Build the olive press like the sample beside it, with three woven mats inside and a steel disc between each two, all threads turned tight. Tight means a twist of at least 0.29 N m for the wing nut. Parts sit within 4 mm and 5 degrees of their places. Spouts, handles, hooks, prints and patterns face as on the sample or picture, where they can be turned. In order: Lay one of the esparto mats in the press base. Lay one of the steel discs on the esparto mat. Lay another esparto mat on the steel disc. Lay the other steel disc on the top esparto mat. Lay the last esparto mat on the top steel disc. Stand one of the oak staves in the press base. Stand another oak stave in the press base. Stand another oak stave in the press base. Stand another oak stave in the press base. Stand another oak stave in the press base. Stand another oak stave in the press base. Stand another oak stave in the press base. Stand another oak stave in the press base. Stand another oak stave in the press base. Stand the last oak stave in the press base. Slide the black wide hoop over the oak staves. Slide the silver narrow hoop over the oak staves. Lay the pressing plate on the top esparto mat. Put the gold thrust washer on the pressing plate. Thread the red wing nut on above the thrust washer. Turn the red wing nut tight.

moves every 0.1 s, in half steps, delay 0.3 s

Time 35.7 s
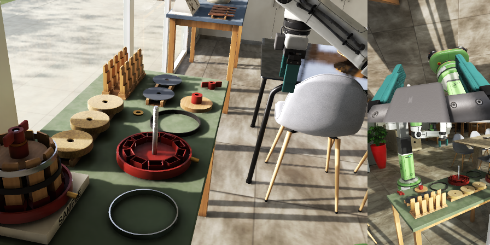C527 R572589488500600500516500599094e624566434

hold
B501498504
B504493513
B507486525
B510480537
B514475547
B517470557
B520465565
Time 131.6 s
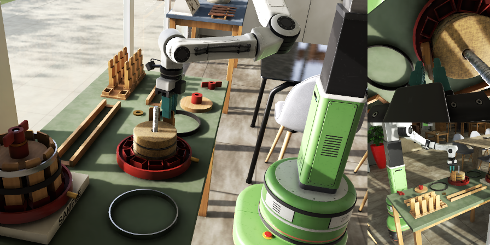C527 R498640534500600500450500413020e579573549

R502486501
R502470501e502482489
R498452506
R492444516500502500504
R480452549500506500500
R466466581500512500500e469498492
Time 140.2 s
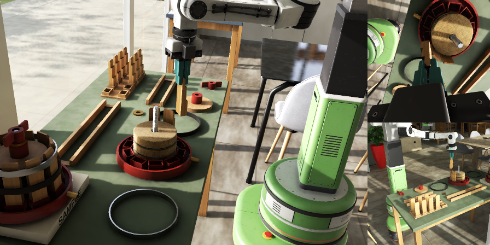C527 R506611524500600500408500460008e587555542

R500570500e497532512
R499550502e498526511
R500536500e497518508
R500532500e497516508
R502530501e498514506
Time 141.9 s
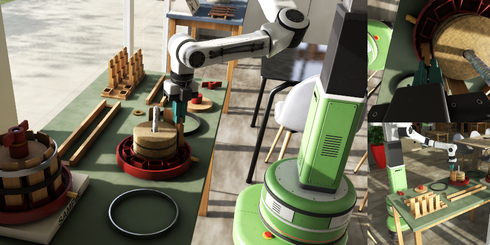C527 R506640525500600500408500460012e584568547

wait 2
R500486500
R499470502
R498452506
R493446514502500501504
R477452542e492480487
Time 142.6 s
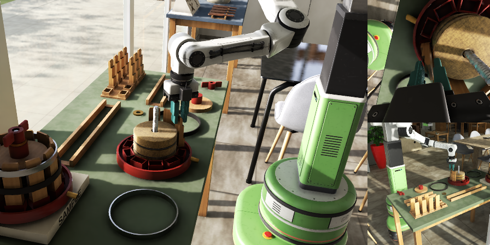C527 R506638524500600500408500460020e585567547

R458466571500504500500
R444482595500508500500
R439492606500510500500
R437498610500512500500
R437500610500516500500e427514495
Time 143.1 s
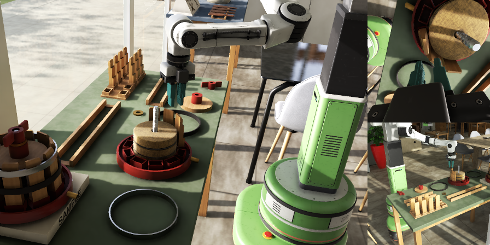C527 R500627535500600500408500461024e581564544

R436500611500516500500e418512497
R436498611500516500500e411514501
R436500611500516500500e405518509
R437500610500518500500e402518514
R437500610502518501500e399516522
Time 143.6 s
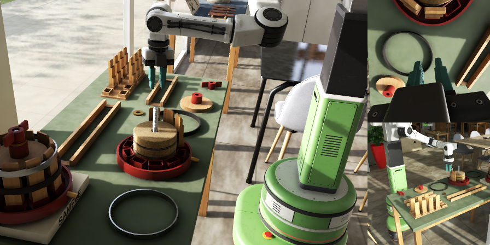C527 R483627564500600499404500473024e561568543

R437500610502516501500e395514529
R437502610500516500500e394512538
R437504610500516500500e394510545
R437506610500516500500e395506550
R439508611502516501500e397504559
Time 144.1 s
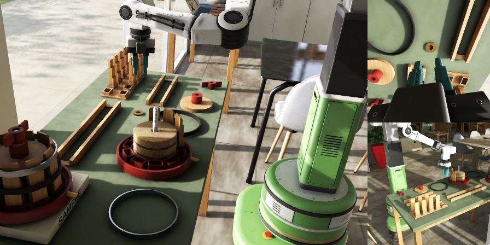C527 R466627593500600500401500488024e533572550

R437508610502516501500
R437510610502518501500
R437514610499518502500
R438516608499516502500e416492584
R442514598501514503500e425488580
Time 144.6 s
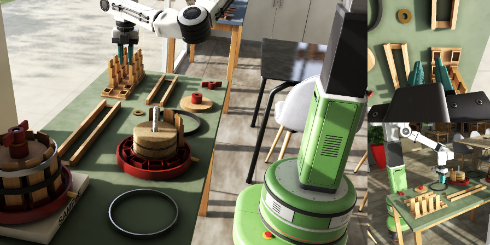C527 R450629621501600500400501503024e506573566

R448512586502512501500
R462512561502510501500
R476508537
R490502515501504503500
hold
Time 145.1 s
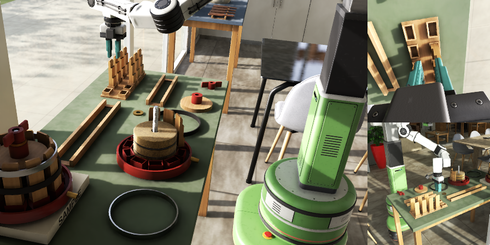C527 R435633647501600500401501516024e489572586

R500500500500500500500
hold
hold
R501508498
R499520497
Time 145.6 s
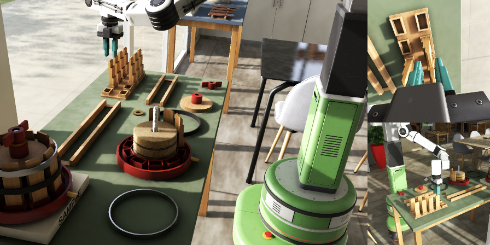C527 R433634650500600500402500518024e487572588

R499532497
R500536500
R500532500
R500526500
R500514500
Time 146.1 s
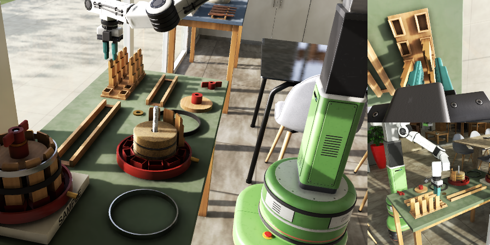C527 R433639650500600500402500518024e489574589

hold
hold
R500498500500500500476
hold
hold
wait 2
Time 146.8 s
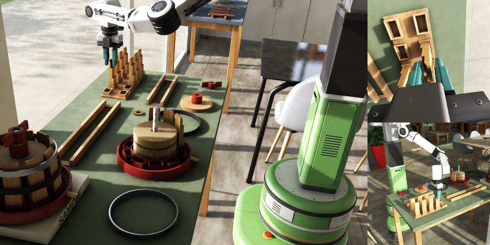C527 R433643650500600500402500518024e489576590

hold
hold
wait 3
R500486500e494488494
R501472498
R503454495
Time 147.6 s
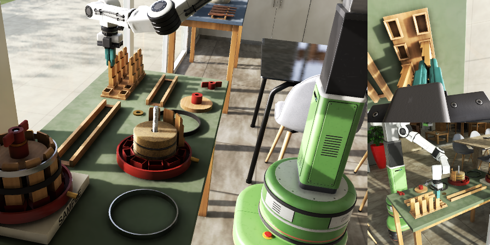C527 R433643650500600500402500518008e489576590

R510444485
R523440458
R538446427e538486427
R551458404e557488410
R558466394e569490409
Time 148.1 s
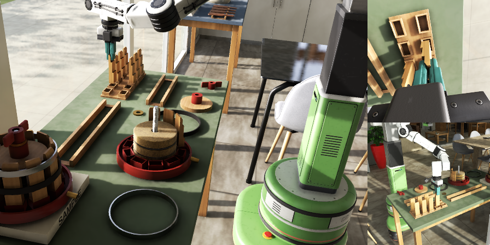C527 R434633648500600500402500518008e490572584

R560470391e579492413
R561470389e583490418
R560472391e588488424
R560472391e592484429
R558470390500502500500e595478436
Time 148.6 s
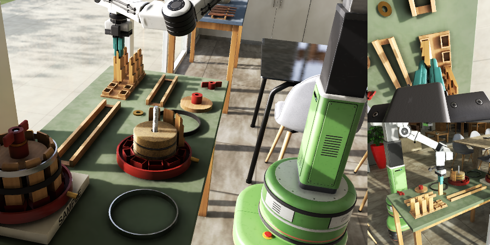C527 R448623622500600500402500518008e508569561

R559470388e598478442
R558470390e598474450
R560472391
R558472390
R558472390
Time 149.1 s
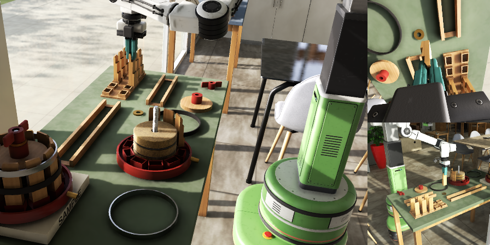C527 R463615593499600500402499519008e534564545

R558472390498502499500e594468478
R560474391e589466485
R560476391e586468490
R558478390e580472495
R559480388e575474499
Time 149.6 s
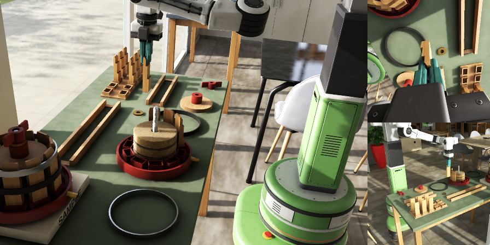C527 R479608565500600500402500520008e560557538

R561484389e567476504
R561490389e559478505
R557494392e549482506
R553502398500502500500e539488506
R548510412e526492505
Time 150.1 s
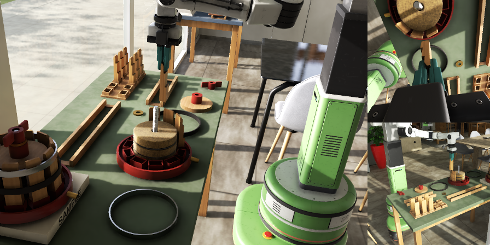C527 R495603536500600500402500520008e579550538

R534514438
R520514463
R508510484
hold
hold
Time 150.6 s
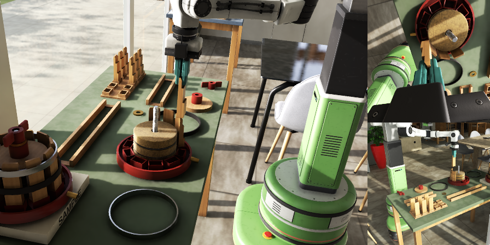C527 R507605514500600501402500521008e585549540

hold
R500498500
hold
hold
R500498500
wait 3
R500512500
R500530500
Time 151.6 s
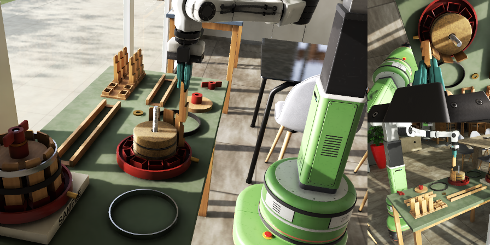C527 R507606512500600500402500521008e585549540

R499558502
R497578501
R500590500e492540512
R500590500e492538512
R500572500e493530510
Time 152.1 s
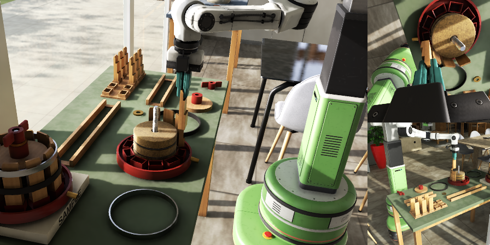C527 R507617512500600500402500521008e584555542

R500552500e496524509
R500536500
R502532501
R500530500
R500528500
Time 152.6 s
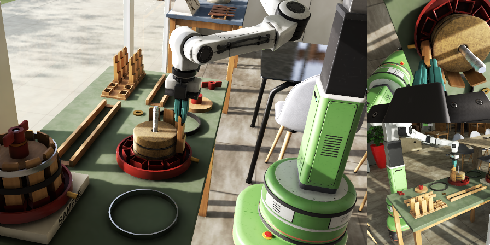C527 R507634512500600500402500521008e582563544

R500516500
hold
hold
R500500500500500500512
hold
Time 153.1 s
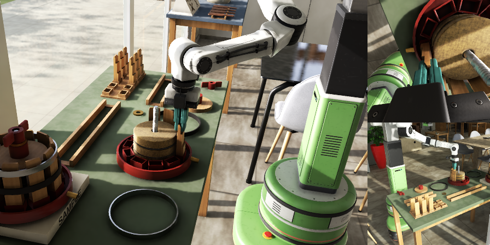C527 R507640512500600500402500521008e581565545

hold
hold
hold
hold
hold
hold
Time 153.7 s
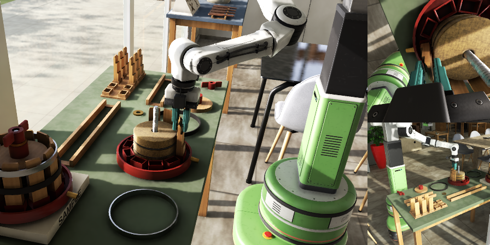C527 R507640512500600500402500521020e581565545

R500484500
R499470502
R498454506
R496446517500500500504
R485452545e507480493
R473466578
R462482604
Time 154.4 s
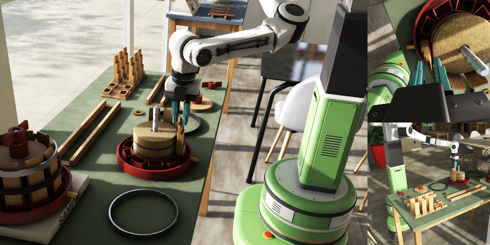C527 R507632514500600500402500521020e583562544

R457494616
R457500620e470520502
R457502620e461520501
R457500620500498500500e453524502
R457500620e445528504
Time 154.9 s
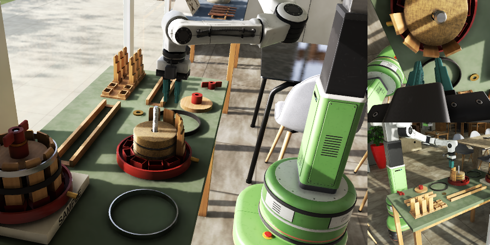C527 R497627540500600500402500521024e580564544

R458500621e436530506
R457500620e427530509
R457500620e419532514
R457500620e413532519
R457500620e407532528
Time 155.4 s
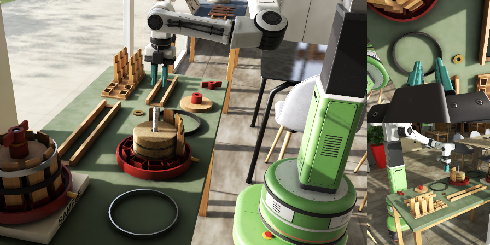C527 R486627571500600500402500520024e564571545

R457500620e403530534
R458502621500498500500e393508528
R458504618e388500532
R458502618e393508547
R457504620e399518563
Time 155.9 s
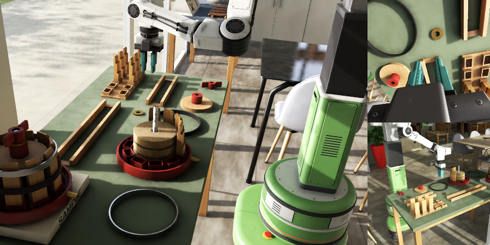C527 R474628603500600500402500519024e539578552

R457506620e405518571
R457508620e409516579
R458508621e413512584
R459510617e421508587
R461514606502498501500e433504583
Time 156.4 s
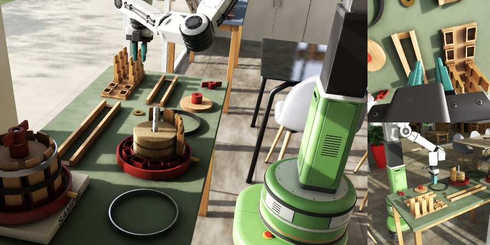C527 R463629634500600499402501519024e512581568

R465518592e446502575
R475516567
R484512542
hold
R497502505
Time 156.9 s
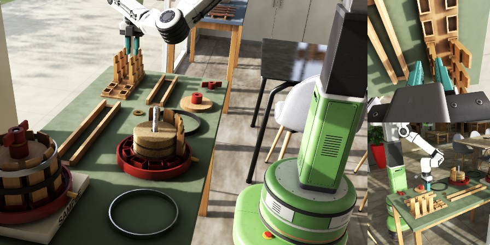C527 R454633660501600500402501518024e495582589

hold
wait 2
R499510497
R501522498
R501530498
R501534498
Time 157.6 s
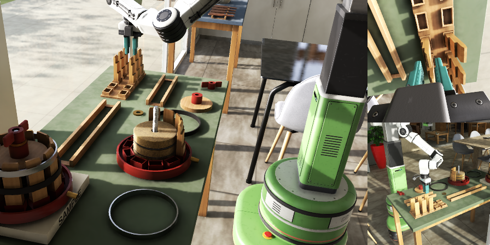C527 R453634662500600500402500518024e494583591

R500532500
R502526501
R500514500
R500504500
hold
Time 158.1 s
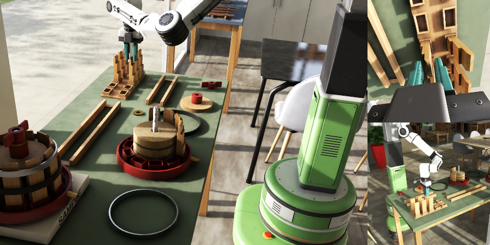C527 R453642662500600500402500518024e497586592

R502498501500500500476
hold
R500500500
hold
hold
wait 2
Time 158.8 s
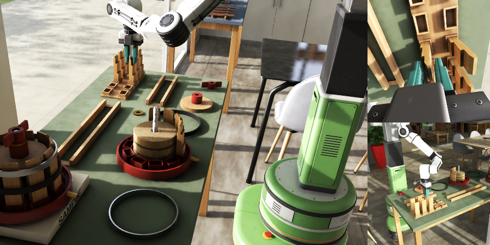C527 R453643662500600500402500518023e497586592

hold
hold
hold
R500486500e493490496
R500470500
R503452495
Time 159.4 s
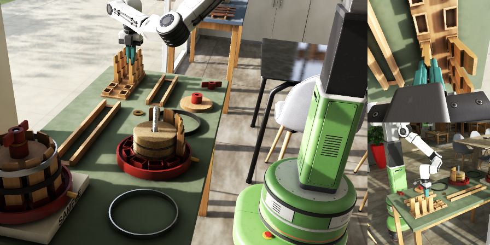C527 R453643662500600500402500518008e497586592

R508442484
R518440454500502500500
R532444423500504500500e527476427
R540452399500506500500e537456400
R545460388498510499500e551456397
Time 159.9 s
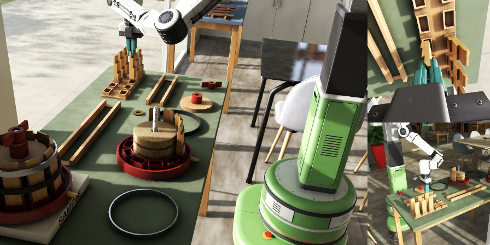C527 R455631658500600500402500519008e497583587

R547466385498512499500e563454398
R547468385499514497500e567442398
R547466385499514497500e577442405
R547466385501514498500e591452416
R547466385500516500500e602458426
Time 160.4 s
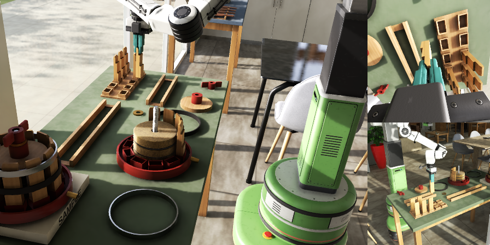C527 R466621630499600500404499527008e511571561

R547464385498516499500e605458435
R547464385498514499500e607456446
R546466387498514499500e609454455
R546468387500516500500e610452465
R544468386500516500500
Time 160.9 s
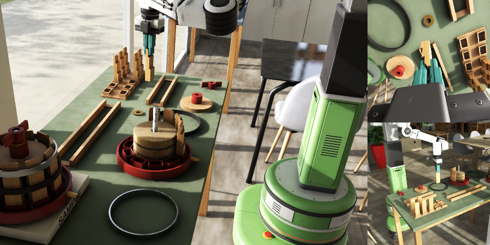C527 R478612600500600500408500540008e537559542

R544470383500514500500
R541472383500514500500
R539476382498514499500
R538478381498516499500e574462501
R534482379498516499500e565464502
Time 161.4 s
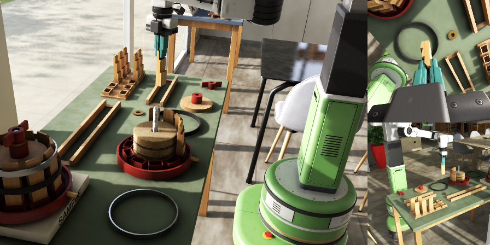C527 R490604570499600501415499552008e566548536

R533486378500516500500e552472505
R529492376500514500500e537480505
R527496376500514500500e524486504
R519504376497516501500e509492501
R512512376497516501500e491508499
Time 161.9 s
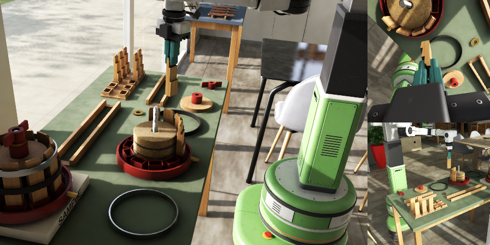C527 R499600538500600501422500563008e582541537

R503522387498514499500e478514497
R496528404500512500500e466512494
R495524432497510501500
R493518460497506501500
R494508484
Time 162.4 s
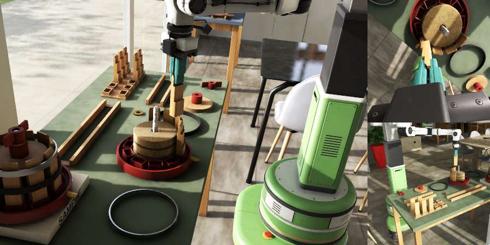C527 R502604507500600501431499572008e579542537

R496502495
hold
hold
hold
hold
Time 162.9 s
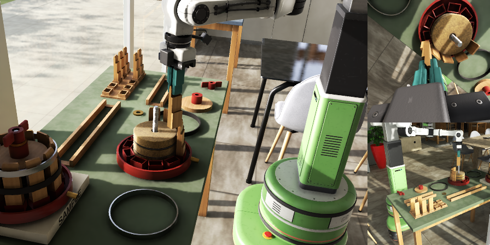C527 R501606502500600500433500574008e576542536

R499514502
R499530502
R499558502
R500578500e493538507
R502592501e489544509
R500588500e486544510
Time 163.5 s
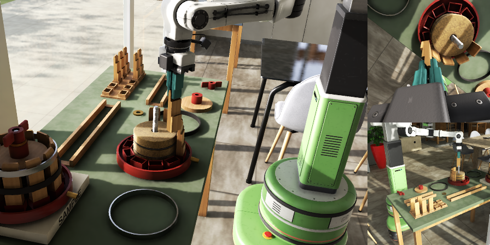C527 R501612502500600500433500574008e576546537

R499572502e489536509
R500552500
R502536501
R500532500
R500530500
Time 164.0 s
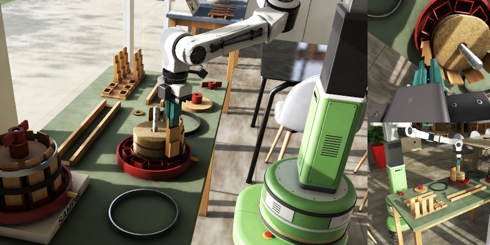C527 R501633502500600500433500574008e573556539

R500528500
R502516501
hold
hold
hold
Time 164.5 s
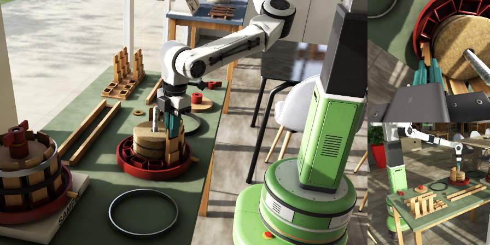C527 R501640502500600500433500574008e571560540

R500500500500500500512
hold
hold
hold
hold
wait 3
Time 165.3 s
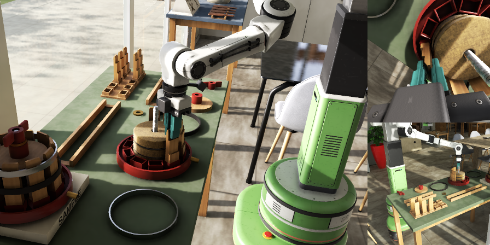C527 R501640502500600500433500574020e571560541

R500484500
R500466500
R499444502
R497430508500500500504e513458487
R493428517e510460488
R490438527e510468492
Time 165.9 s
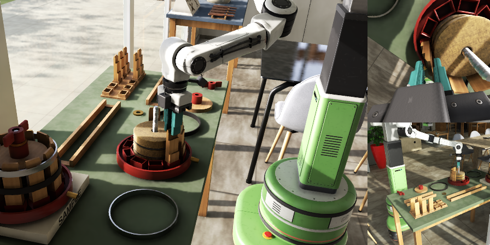C527 R501634502500600500433500574020e573557540

R482460541502498501500
R478478555503496499500
R469492580501494498500
R459498602500492500500
R455502616500488500500e478512500
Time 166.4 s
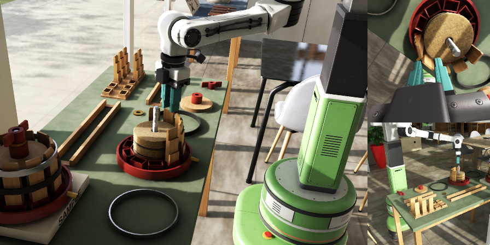C527 R498621511500600500432500573024e575551538

R454506621500486500500
R452506624500486500500
R452508624502486501500
R451508621503484499500e439526505
R451510621501484498500e431524507
